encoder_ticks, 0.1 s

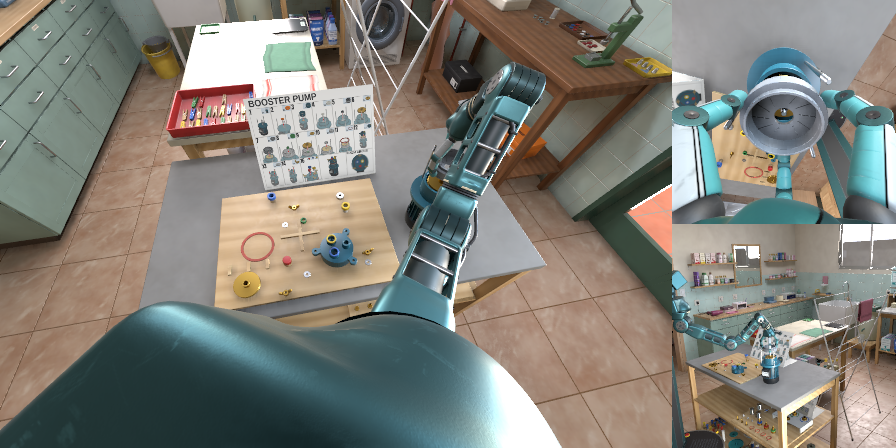R joints -4 58 80 19 -100 160, 649 69 260, 0 0 -100, -84 -54 0, 93, tips 0 -55 153, 47 27 152, -47 27 152. Torso joints 623. Base. Head 34 57. Camera 88 39 725, 45 31 -84, 56 -83 0
2008,2702,2953,2259,905,3868,93,0,-55,153,47,27,152,-47,27,152,623,0,0,2048,2439,2699

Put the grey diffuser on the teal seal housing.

2008,2663,2953,2258,944,3855,78,0,-33,150,18,10,146,-18,10,146,623,0,0,2048,2439,2699
